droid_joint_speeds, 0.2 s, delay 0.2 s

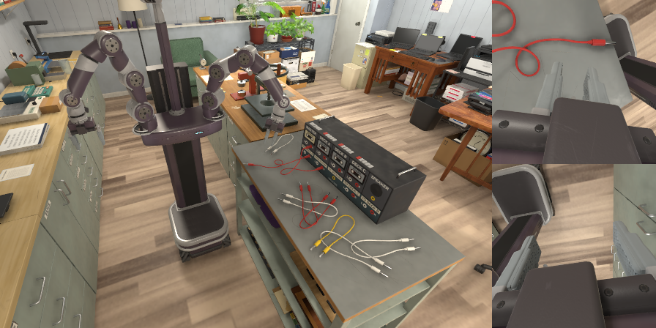R joints 70 -1 8 130 0 43 -70, 150 -435 240, 0 0 -100, 0 -100 0, 94. L joints 49 19 31 94 22 50 -103, 333 400 146, 9 -34 -94, -62 -75 22, 30. Torso joints 762. Base. Camera 1335 -154 889, -73 31 -62, 39 92 0

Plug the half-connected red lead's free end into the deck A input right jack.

[0.00, 0.00, 0.00, 0.00, 0.00, 0.00, 0.00, 0.00, -0.24, -0.12, 0.07, 0.10, -0.16, -0.01, -0.70, 0.69, 0.000, 0.000, 0.000, 0.00]
